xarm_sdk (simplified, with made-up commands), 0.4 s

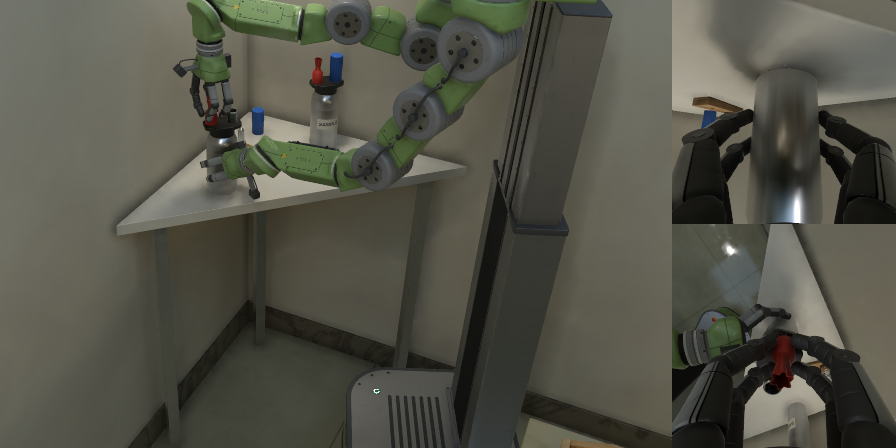R 597 -241 1037, 0 0 -100, 63 -78 0, 15, tips 19 -16 147, 18 16 147, -18 16 147, -18 -16 147. L 572 -248 885, 49 -69 -54, 82 58 0, 67, tips 19 43 146, 18 -40 147, -18 -39 147, -18 43 147. Base. Camera 359 1517 1942, -3 -82 -57, -100 0 6
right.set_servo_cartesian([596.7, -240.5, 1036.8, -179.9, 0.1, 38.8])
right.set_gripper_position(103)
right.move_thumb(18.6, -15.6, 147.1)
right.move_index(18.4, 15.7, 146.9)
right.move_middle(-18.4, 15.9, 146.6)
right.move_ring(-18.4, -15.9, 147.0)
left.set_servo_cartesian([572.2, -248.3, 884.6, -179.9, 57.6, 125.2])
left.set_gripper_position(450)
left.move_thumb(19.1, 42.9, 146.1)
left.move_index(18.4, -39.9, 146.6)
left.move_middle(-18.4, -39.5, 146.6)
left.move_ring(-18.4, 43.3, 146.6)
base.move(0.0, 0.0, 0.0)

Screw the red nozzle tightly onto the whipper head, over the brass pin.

right.set_servo_cartesian([597.5, -240.3, 1037.8, -179.9, 0.1, 38.8])
right.set_gripper_position(4)
right.move_thumb(18.6, -9.7, 146.3)
right.move_index(18.4, 7.1, 146.1)
right.move_middle(-18.4, 8.7, 146.6)
right.move_ring(-18.4, -7.0, 146.1)
left.set_servo_cartesian([572.0, -248.0, 884.6, -179.9, 57.9, 125.2])
left.set_gripper_position(350)
left.move_thumb(18.5, 25.0, 143.5)
left.move_index(17.4, -9.9, 139.7)
left.move_middle(-19.4, -9.5, 139.6)
left.move_ring(-19.4, 10.4, 139.6)
base.move(0.0, 0.1, 0.0)
